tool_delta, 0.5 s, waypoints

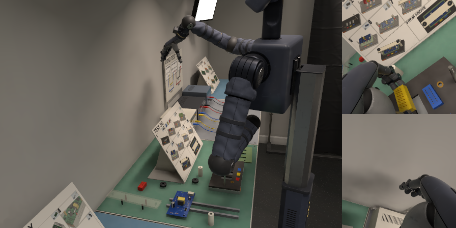R -12 310 1617, 0 100 0, -85 0 53, 96, tips 15 -12 123, 21 106 124, 4 106 125, -13 107 122, -28 104 102. L 237 713 1236, 1 100 0, 95 -1 -33, 42, tips 15 -18 124, 24 -75 125, 7 -75 125, -10 -43 56, -22 -42 51. Base. Camera 822, -2 36 93, 100 5 0

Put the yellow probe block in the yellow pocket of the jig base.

R499500501t500500500 L497501552501500497486t502468491i498516496m499516495r500500500l501500500 B500500500
